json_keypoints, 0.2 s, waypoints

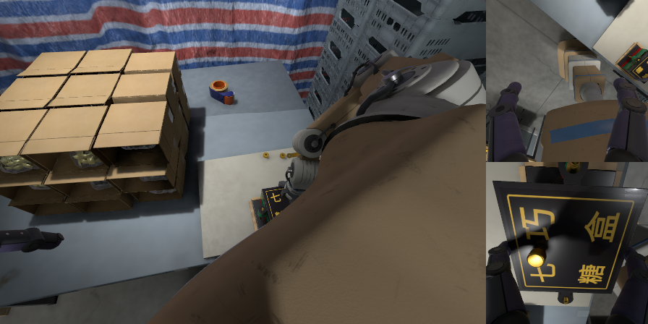R 116 -351 124, 1 0 -100, -79 61 -1, 126, tips 0 -81 142, 0 84 140. L 254 128 554, 0 0 -100, 0 -100 0, 126, tips 0 75 146, 0 -74 147. Base. Head -48 56. Camera 61 -55 780, 37 -42 -83, -74 -67 0
{"right": {"points": [115.6, -350.5, 243.5, 174.3, -395.0, 123.9, 58.4, -306.1, 123.1], "thumb": [0.0, -81.1, 141.8], "index": [0.0, 84.0, 140.0]}, "left": {"points": [253.8, 127.5, 673.5, 253.7, 54.5, 553.5, 253.6, 200.6, 553.5], "thumb": [0.0, 74.6, 146.0], "index": [0.0, -74.0, 146.6]}, "base": [0.0, 0.0, 0.000], "head": [-0.839, 0.977]}

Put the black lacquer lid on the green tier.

{"right": {"points": [115.6, -350.5, 239.5, 174.0, -395.5, 120.0, 58.7, -305.7, 119.1], "thumb": [0.0, -71.1, 146.0], "index": [0.0, 67.0, 147.0]}, "left": {"points": [254.1, 128.0, 673.6, 253.9, 54.9, 553.6, 253.9, 201.0, 553.5]}, "base": [0.4, 0.1, 0.000], "head": [-0.826, 0.974]}
